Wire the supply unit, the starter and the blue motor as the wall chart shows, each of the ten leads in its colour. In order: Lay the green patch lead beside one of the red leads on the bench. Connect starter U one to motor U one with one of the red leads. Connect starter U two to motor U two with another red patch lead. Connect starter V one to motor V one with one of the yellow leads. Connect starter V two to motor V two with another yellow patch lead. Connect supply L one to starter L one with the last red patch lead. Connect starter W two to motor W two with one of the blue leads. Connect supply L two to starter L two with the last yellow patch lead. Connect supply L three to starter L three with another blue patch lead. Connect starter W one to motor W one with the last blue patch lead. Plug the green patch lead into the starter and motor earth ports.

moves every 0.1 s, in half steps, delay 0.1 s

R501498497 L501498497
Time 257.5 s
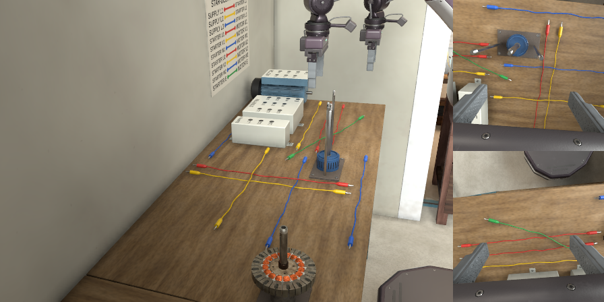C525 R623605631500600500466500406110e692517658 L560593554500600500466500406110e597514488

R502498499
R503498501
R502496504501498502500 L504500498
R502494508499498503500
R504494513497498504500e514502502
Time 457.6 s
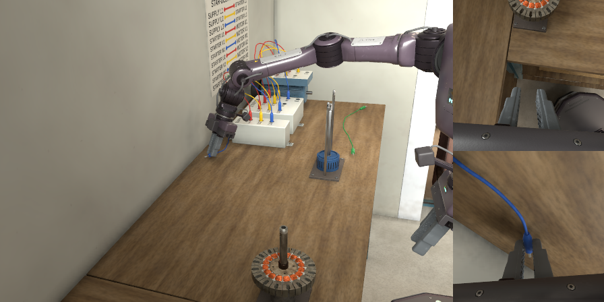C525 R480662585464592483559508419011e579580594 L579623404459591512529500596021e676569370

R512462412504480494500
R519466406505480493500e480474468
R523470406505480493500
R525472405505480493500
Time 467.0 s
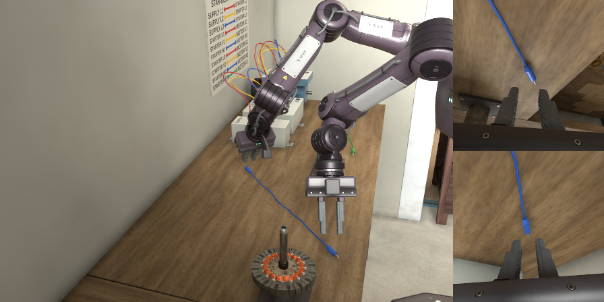C525 R511655559482585549407501464019e570553563 L555656457496585447600500493027e598550453

R502540508e492544511 L503540492e489538496
R503532505e493540508 L502532495e489540492
R504520503e495530504 L502522495e492530493
R504512500501498502500e496522502 L503512496
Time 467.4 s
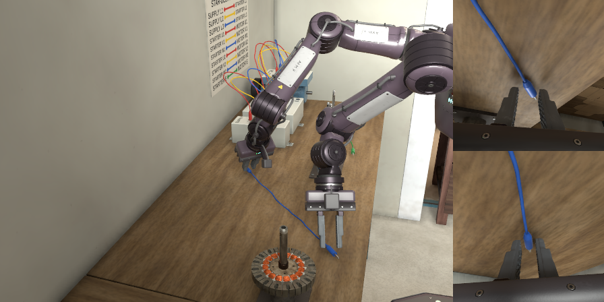C525 R511664561481585549407500464019e569561566 L555664456496585447600500493027e596557452

R504504498 L504504498
hold
hold
R502500499500500500481 L502500499502502499473
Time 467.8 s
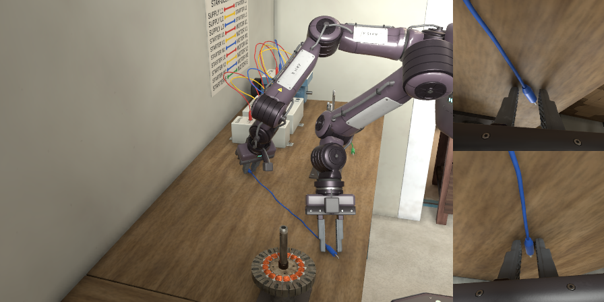C525 R511666561480585549407500463019e569564567 L555666456496585447600500493026e596558451

hold
R502498499 L502500499500500500500
hold
L504500498
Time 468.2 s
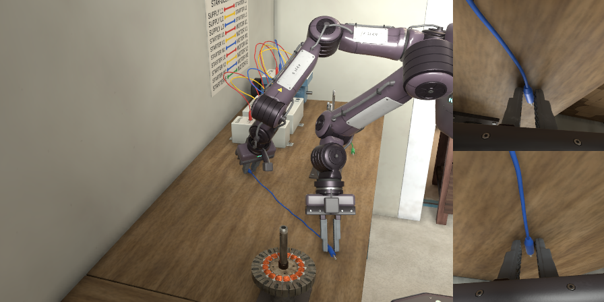C525 R511666561480585549407500463019e569564567 L554666456496585447600500493011e596558451

hold
hold
hold
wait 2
R505486493497502499500 L504488503502498499500
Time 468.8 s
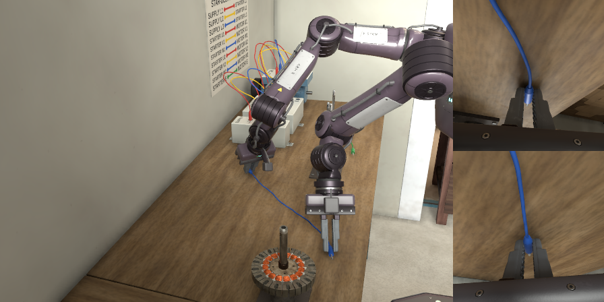C525 R511666561480585549407500463011e569563567 L554666456496585447600500493011e596558451

R509468487495504498500 L502472508504496500500
R514442480489510496500 L494448514512490501500
R522420472481518494500 L489430519520482499500
R525404465471526492500e518452523 L482420518530474501500
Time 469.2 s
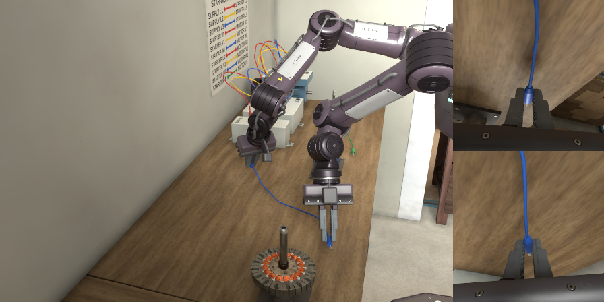C525 R513657557485588545405500468011e570560569 L553658459499588452600500498011e596554449

R528398462464532491500e524444526 L474420515538466504500e515458448
R530396461459536493500e530442534 L470422512541462507500e519460444
R530398461456538497500e536446542 L469424513542462508500e520470437
R530404465454538498500e542458553 L469428513544462512500
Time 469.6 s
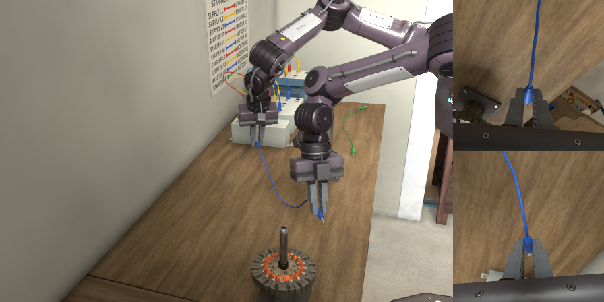C525 R518635549497598521400498492011e576547577 L547641462504598479597501524011e600544438

R530406465453538501500 L468430511541462516500
R529410464455538504500 L469434509540462518500
R527412464457538508500 L467436510539462521500
R527414464457538512500 L467440510536462524500
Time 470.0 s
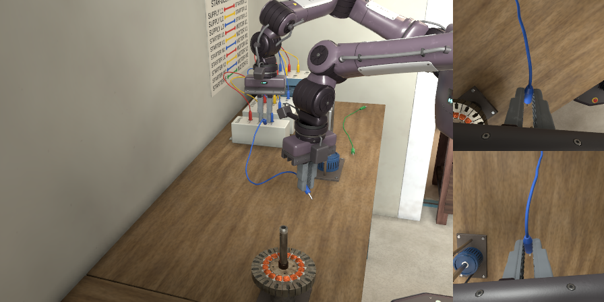C525 R524615542496599487402498522011e586542592 L539626465494599510586500551011e606542420

R528418466458538514500 L469442509533462526500e528526426
R524428471465532515500 L472448507528466526500
R519442475473526513500 L478458504522472523500
R511460481480518510500 L484472503516482514500
